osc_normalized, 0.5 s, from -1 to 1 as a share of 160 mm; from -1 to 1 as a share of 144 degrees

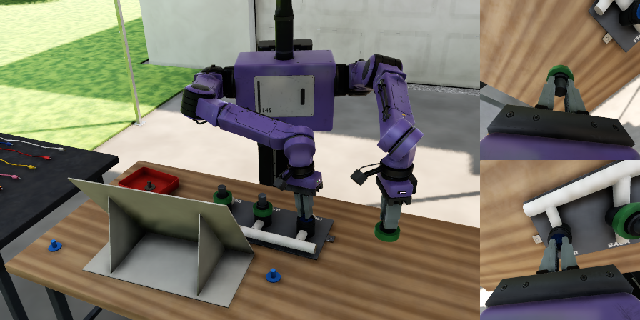R 532 62 77, 5 9 -100, -47 -88 -10, 12. L 672 251 161, 0 0 -100, -99 -12 0, 23. Base. Camera 1519 24 799, -86 -12 -49, -10 99 -6

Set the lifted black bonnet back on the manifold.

[0.011, 0.014, -0.024, -0.025, 0.014, -0.001, 0.99, 0.000, 0.000, 0.000, 0.000, 0.000, 0.000, 0.77, 0.000, 0.000, 0.000]
